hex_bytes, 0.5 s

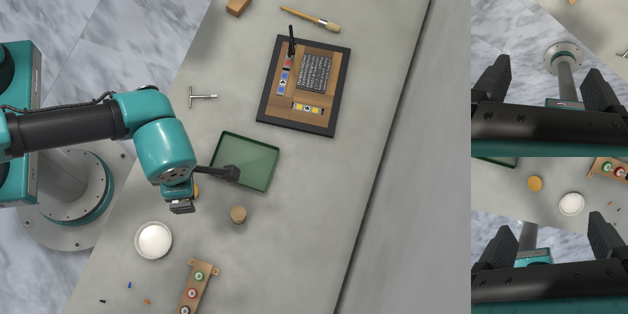R -130 854 226, 0 100 0, 11 0 -99, 94. L -111 859 865, 0 100 0, 10 0 -99, 94. Camera 1952, -3 95 31, 100 3 0

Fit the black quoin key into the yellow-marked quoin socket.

8D468384679B85A69F131800800800800800800000
